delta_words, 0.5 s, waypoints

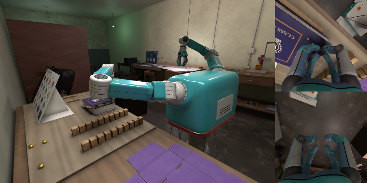R 404 136 1228, 1 100 0, -15 0 99, 28, tips 0 -21 123, 21 0 123, 0 21 124, -21 0 123. L -188 328 849, 0 100 -1, 84 0 54, 15, tips 0 15 122, 13 0 122, 0 -14 122, -15 0 122. Base. Camera 410, 0 30 95, 100 1 0

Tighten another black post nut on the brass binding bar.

R right 0 open 1t500500500i500500500m500499500r500500500 L up 2 ccw 3 close 15t500493496i489500493m499511493r511500493 B500500500
